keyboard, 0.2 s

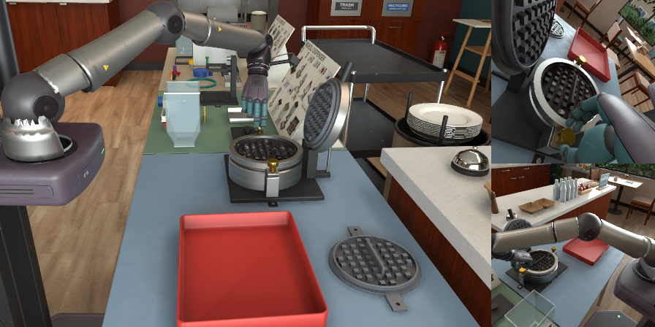R 53 465 1228, -1 100 0, -7 0 -100, 27, tips 15 26 125, 24 68 126, 6 68 125, -10 40 66, -21 39 60. Base. Camera 581, 1 44 90, 100 -2 0

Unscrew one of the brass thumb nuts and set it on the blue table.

> f2 x9 thumb 0 4 0 index 0 -4 0 middle 0 -4 0
